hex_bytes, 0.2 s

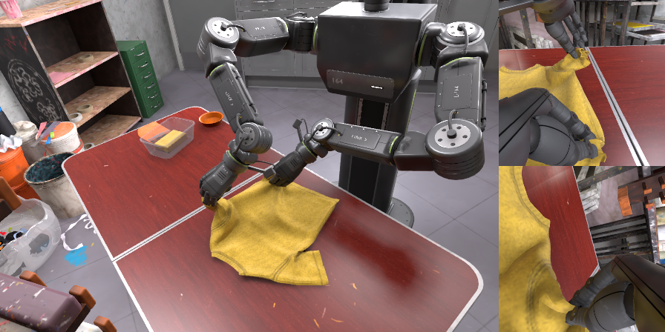R -149 549 590, -37 87 31, -64 -1 -76, 0, tips 13 33 105, 18 43 106, 7 43 106, -10 38 102, -23 40 92. L 2 584 713, -50 77 40, 63 0 78, 0, tips 13 -33 105, 18 -45 106, 2 -42 106, -11 -38 102, -23 -40 92. Base. Camera 619, -6 60 80, 99 10 0

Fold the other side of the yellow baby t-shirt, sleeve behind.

7B480087C83191886FFFF80080080080080080080080080080080080080080080080B7F782B7D468785BFFB800800800800800800800800800800800800800800800800800800
